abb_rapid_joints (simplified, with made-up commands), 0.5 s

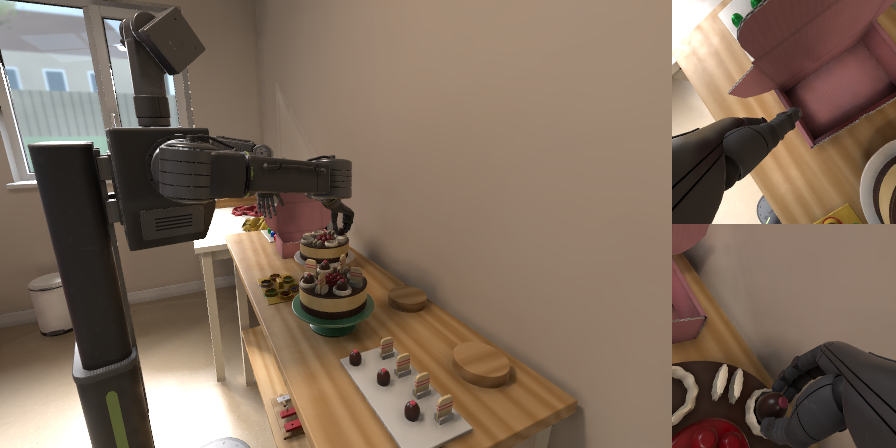R joints 83 2 -99 70 51 -64 73, 605 91 145, 0 0 -100, 99 13 0, 23, tips 13 21 105, 20 57 105, 5 56 105, -8 35 50, -18 34 45. L joints 112 72 -118 107 101 -77 117, 454 307 211, -6 -71 -71, -7 -70 71, 11, tips 58 -74 73, 25 -94 100, 5 -101 106, -16 -95 100, -35 -81 87. Torso joints 809. Base. Camera -48 -823 486, 55 79 -27, 82 -57 0
T_ROB_R: MoveAbsJ [83.3,1.8,-98.8,69.6,50.5,-64.1,73.3], v10, fine, tool0;
T_ROB_R: g_MoveTo 22.7;
T_ROB_R: Set_thumb [13.0,21.2,104.8];
T_ROB_R: Set_index [19.9,57.2,105.2];
T_ROB_R: Set_middle [5.3,55.9,105.1];
T_ROB_R: Set_ring [-8.3,35.3,49.6];
T_ROB_R: Set_little [-18.1,33.7,45.1];
T_ROB_L: MoveAbsJ [111.9,72.3,-118.3,107.4,101.0,-76.8,116.8], v10, fine, tool0;
T_ROB_L: g_MoveTo 11.1;
T_ROB_L: Set_thumb [57.9,-73.9,72.9];
T_ROB_L: Set_index [24.6,-94.5,99.7];
T_ROB_L: Set_middle [4.9,-100.8,105.8];
T_ROB_L: Set_ring [-16.0,-95.1,100.4];
T_ROB_L: Set_little [-35.1,-80.7,87.4];
Set_torso [808.6];
Set_base [0.0,0.0,0.0];

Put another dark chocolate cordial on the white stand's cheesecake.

T_ROB_R: MoveAbsJ [86.8,7.8,-96.6,79.4,52.5,-67.5,72.4], v80, fine, tool0;
T_ROB_R: g_MoveTo 42.6;
T_ROB_R: Set_thumb [12.9,10.8,104.8];
T_ROB_R: Set_index [19.9,68.4,105.2];
T_ROB_R: Set_middle [5.4,67.1,105.1];
T_ROB_R: Set_ring [-8.3,34.3,53.6];
T_ROB_R: Set_little [-18.1,32.7,47.2];
T_ROB_L: MoveAbsJ [111.9,72.2,-118.3,107.5,100.9,-76.8,117.0], v10, fine, tool0;
T_ROB_L: g_MoveTo 10.8;
T_ROB_L: Set_thumb [58.0,-74.1,72.9];
T_ROB_L: Set_index [25.0,-93.9,100.4];
T_ROB_L: Set_middle [4.9,-100.4,105.9];
T_ROB_L: Set_ring [-15.6,-94.3,101.3];
T_ROB_L: Set_little [-35.1,-80.7,87.5];
Set_base [0.0,0.1,0.0];
